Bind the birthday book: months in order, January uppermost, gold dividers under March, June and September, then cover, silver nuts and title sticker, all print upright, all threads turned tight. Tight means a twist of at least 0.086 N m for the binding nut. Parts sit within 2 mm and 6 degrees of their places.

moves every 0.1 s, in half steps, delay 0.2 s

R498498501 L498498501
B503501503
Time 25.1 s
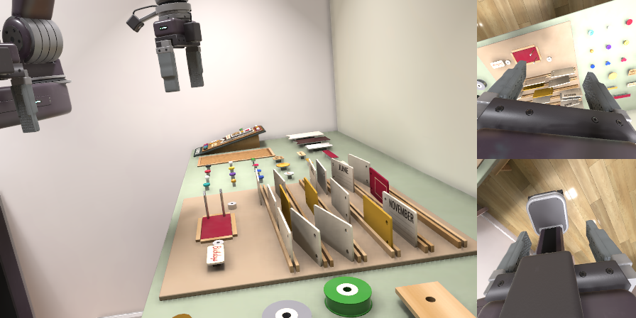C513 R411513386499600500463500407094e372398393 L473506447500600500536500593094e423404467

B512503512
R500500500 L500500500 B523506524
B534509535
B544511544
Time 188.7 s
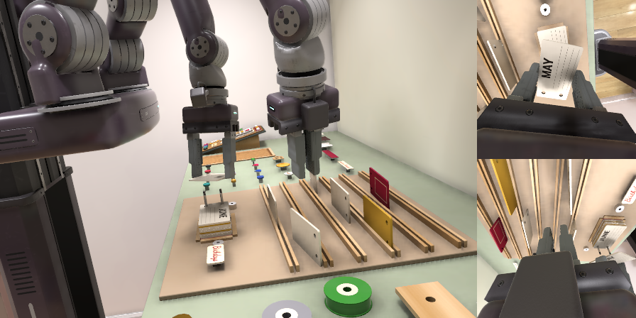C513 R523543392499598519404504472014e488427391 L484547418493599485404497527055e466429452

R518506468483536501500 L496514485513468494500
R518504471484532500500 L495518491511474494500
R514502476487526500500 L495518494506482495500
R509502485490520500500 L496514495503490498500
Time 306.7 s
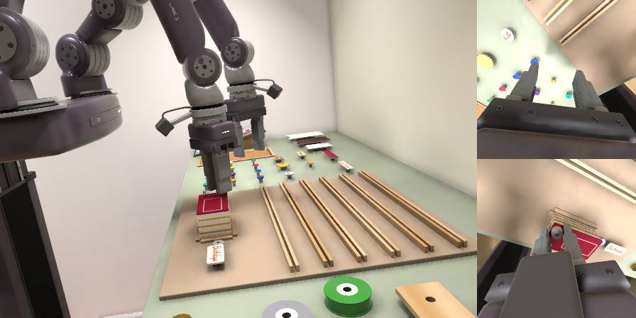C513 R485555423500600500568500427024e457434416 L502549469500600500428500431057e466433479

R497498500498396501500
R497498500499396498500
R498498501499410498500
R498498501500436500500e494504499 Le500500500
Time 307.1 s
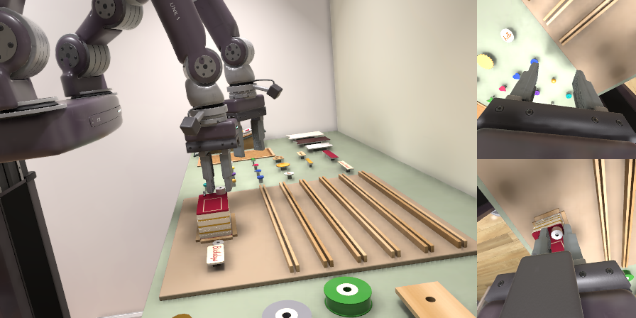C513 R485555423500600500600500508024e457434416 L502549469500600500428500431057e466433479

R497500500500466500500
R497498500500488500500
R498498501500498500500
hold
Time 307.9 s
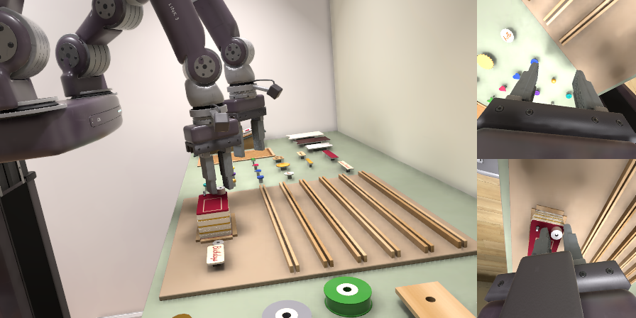C513 R485555423500600500588500548018e457434416 L502549469500600500428500431057e466433479

hold
R498498501500508500500
R498498501500524500500
R498498501500550500500
R498498501500580500500
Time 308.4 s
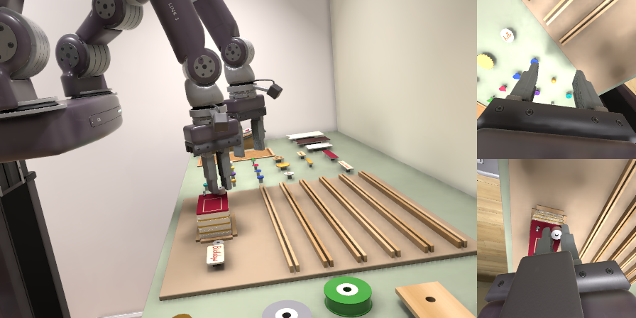C513 R485555423500600500590500543018e457434416 L502549469500600500428500431057e466433479

R497498500500598500500
R497498500502604499500
R497500500502606499500
R498500501500604500500
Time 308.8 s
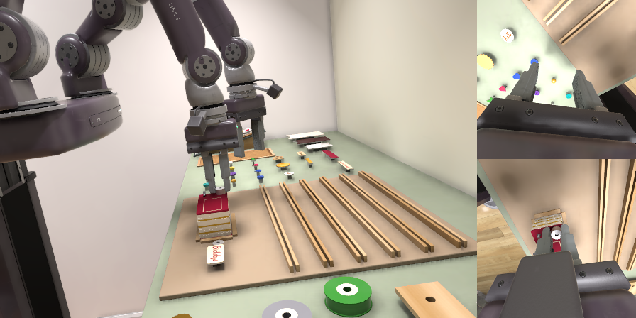C513 R485555423500600500600500492017e457434416 L502549469500600500428500431057e466433479

R498500501500604500500
R497498500502604499500
R497498500502604499500
R498500501503606500500
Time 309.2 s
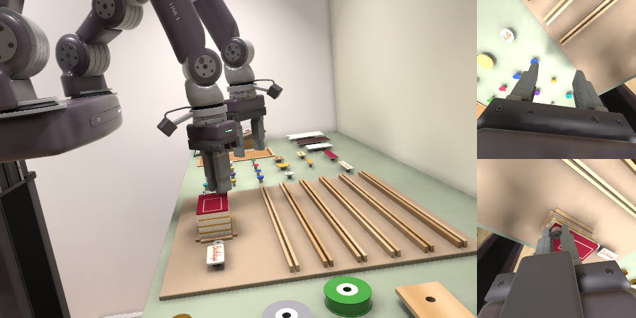C513 R485555423500600499555499417017e457434416 L502549469500600500428500431057e466433479

R498500501503606500500
R498498501502604499500
R498498501502604499500
R498500501502606499500
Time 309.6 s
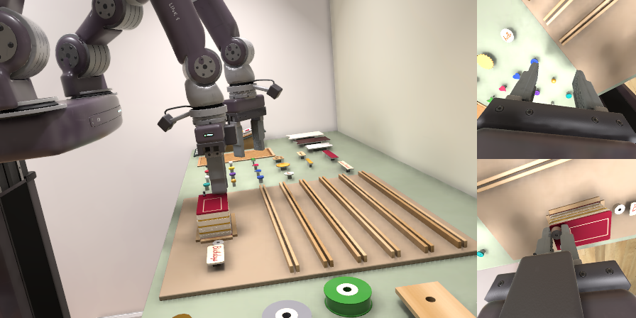C513 R485555423500600500478500402017e457434416 L502549469500600500428500431057e466433479

R498500501502604499500
R498498501502604499500
R498498501502606499500e493504498 Le500500500
R498500501502604499500
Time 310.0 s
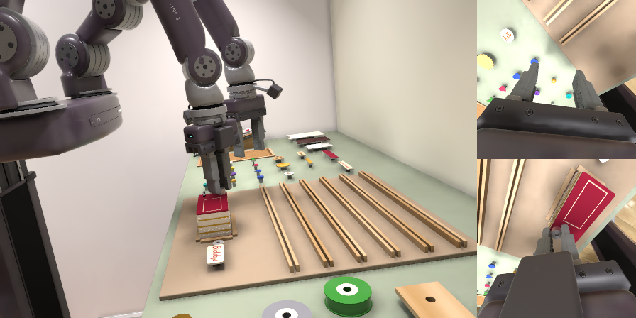C513 R485555423500600499420500440017e457434416 L502549469500600500428500431057e466433479

R498498501502604499500
R498498501502604499500
R498498501502604499500
R498498501502604499500
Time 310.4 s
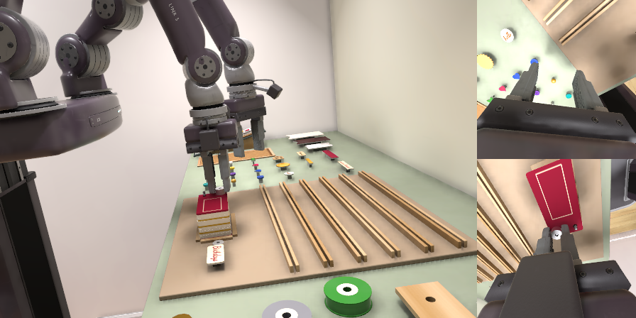C513 R485555423500600500403500526017e456434416 L502549469500600500428500431057e466433479

R498498501500590500500
R498498501500562500500
R498498501500534500510
R498498501500514500507
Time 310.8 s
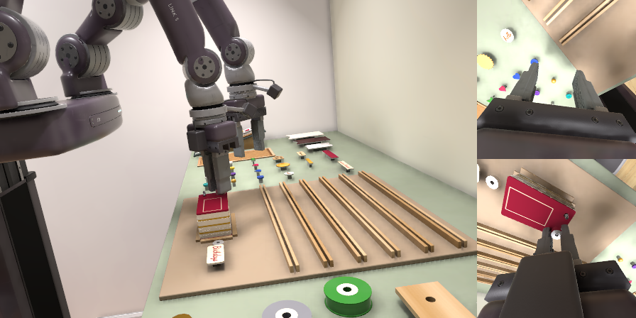C513 R485555423500600500439500579017e456434416 L502549469500600500428500431057e466433479

hold
hold
R498500501500490500500
R498500501499476498500
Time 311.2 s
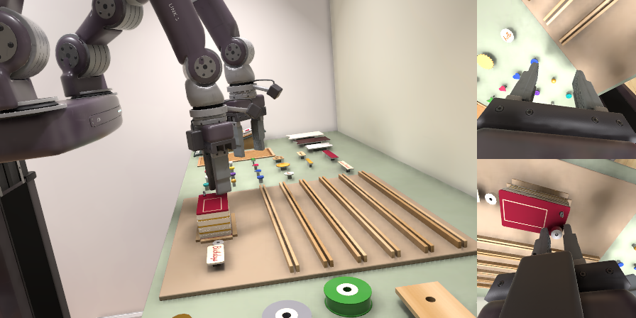C513 R485555423500600500453500588024e457434416 L502549469500600500428500431057e466433479

R497498500499450498500
R497498500500420500500
R500498500500402500500
R500498500500396500500
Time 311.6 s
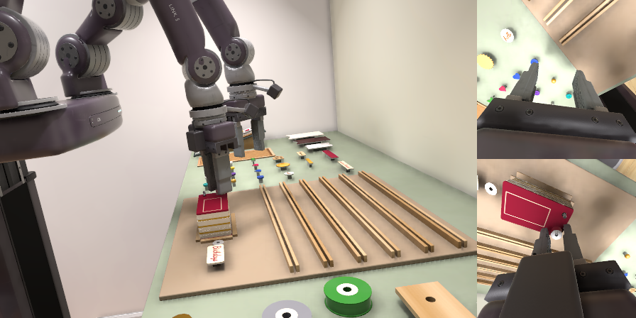C513 R485556423500600499435501576024e457434416 L502549469500600500428500431057e466433479

R497498500498394501500
R496498501498396501500
R498498501500396500500e494504499 Le500500500
R498498501500396500500
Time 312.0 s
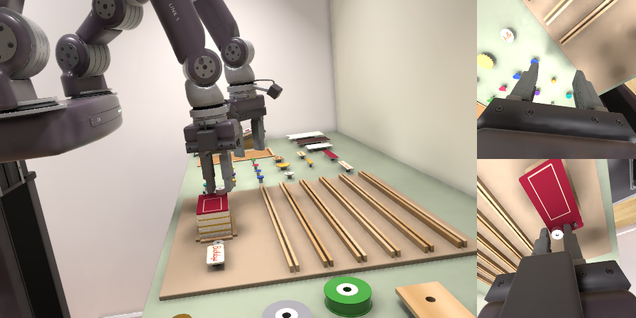C513 R485555423500600500400500509024e457434416 L502549469500600500428500431057e466433479

R497498500499396498500
R497500500499394498500
R498500501498394501500
R498498501498396501500
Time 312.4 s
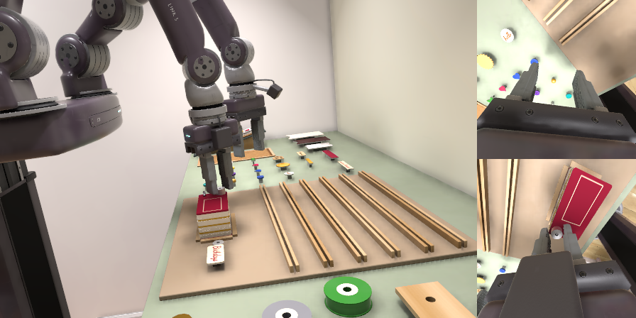C513 R485555423501600500424500435024e456434416 L502549469500600500428500431057e466433479

R498498501500396500500
R500498500500396500500
R499498498497396500500
R497498500497394500500
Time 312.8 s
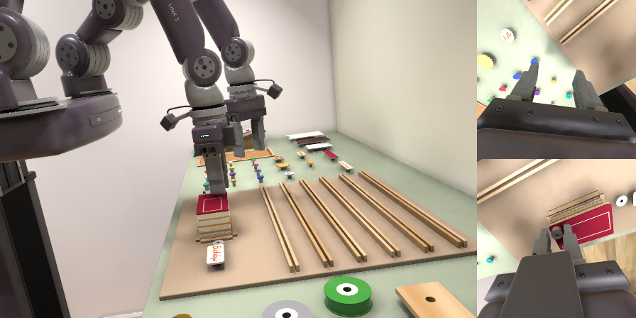C513 R485556423500600500504500400024e457434416 L502549469500600500428500431057e466433479

R498498501500394500500
R498498501500396500500
R497498500499396498500
R498498501497396500500
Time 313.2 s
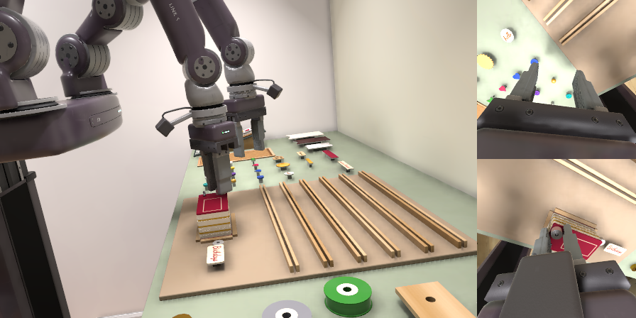C513 R485555423500600500575500434024e457434416 L502549469500600500428500431057e466433479

R498498501498396501500
R498498501500396500500
R497500500499410498500
R497500500499438498500
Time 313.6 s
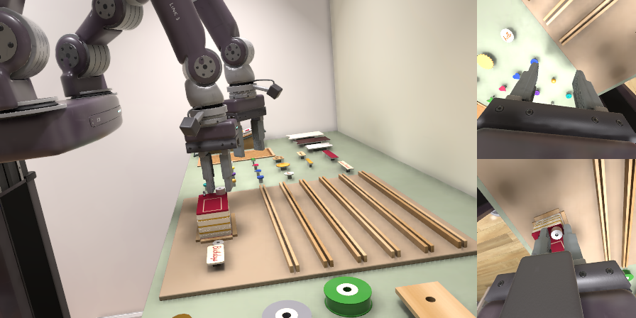C513 R485555423500600500600500498024e458434416 L502549469500600500428500431057e466433479

R497498500500466500500
R498498501500486500500
hold
hold
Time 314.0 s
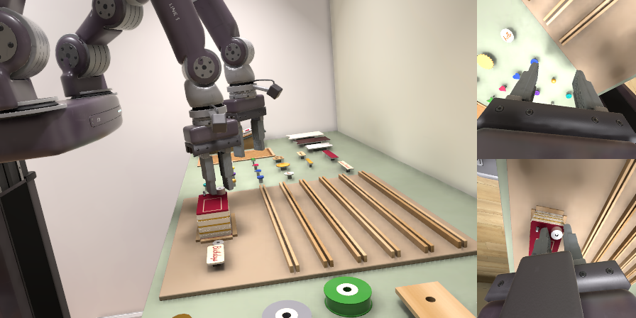C513 R485555423501600500589500546024e458434416 L502549469500600500428500431057e466433479

hold
R497498500500500500475
hold
hold
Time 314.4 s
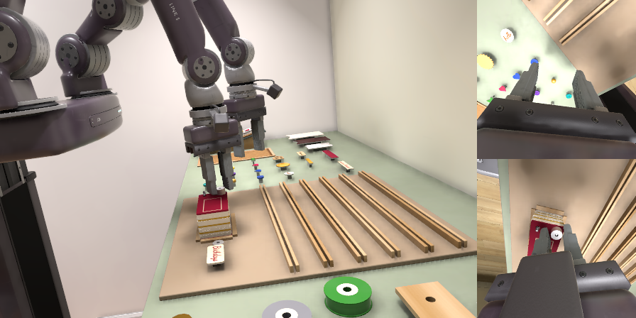C513 R485556423501600500588500548020e458434416 L502549469500600500428500431057e466433479

hold
R497498500500510500500
R497498500500524500500
R497498500500550500500e494504499 Le500500500
R498498501500580500500
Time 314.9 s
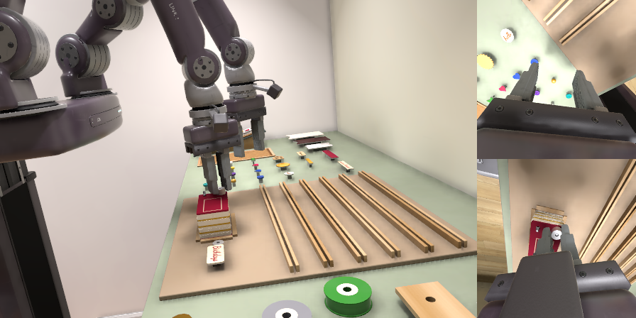C513 R485556423501600500589499545017e458434416 L502549469500600500428500431057e466433479

R498498501501596502500
R498498501501602502500
R497498500502604499500
R497498500502604499500
